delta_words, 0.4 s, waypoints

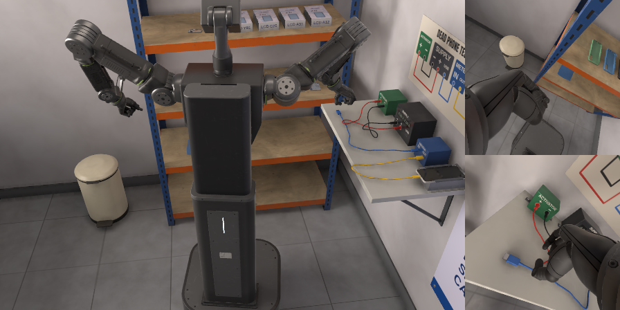R 458 968 1611, 3 100 1, 100 -3 -4, 12, tips 14 22 91, 14 57 91, 6 36 63, -8 34 55, -18 33 50. L -425 913 1539, 80 57 17, 55 -60 -58, 0, tips 18 -37 68, 15 -40 105, 5 -37 63, -8 -33 56, -19 -32 50. Base. Camera 1026, -2 60 80, 100 4 0

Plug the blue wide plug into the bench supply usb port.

R left 10 down 17 away 20 tipnear 1 ccw 4 tipleft 1 close 1t501500500i500500499m500500500r500500500l500500499 L right 0t500500500i500500500m500500500r500500500l500500501 B500500500
